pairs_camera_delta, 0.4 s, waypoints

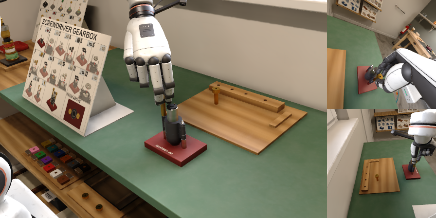R -4 -38 921, 10 87 47, 12 46 -88, 15, tips 22 48 176, 34 83 177, 9 86 177, -14 60 80, -31 59 72. Base. Camera 566, -8 -87 -49

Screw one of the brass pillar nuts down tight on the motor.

position x=+1 y=+1 z=+0 rotation rx=+3.0 ry=+30.0 rz=+17.8 grip=-15 thumb thumb_x=+1 thumb_y=+10 thumb_z=-2 index index_x=-1 index_y=-4 index_z=-1 middle middle_x=+0 middle_y=-4 middle_z=-2 ring ring_x=+0 ring_y=+0 ring_z=+0 little little_x=+1 little_y=+0 little_z=+0 | base forward=+0 left=+0 turn_left=+0.0
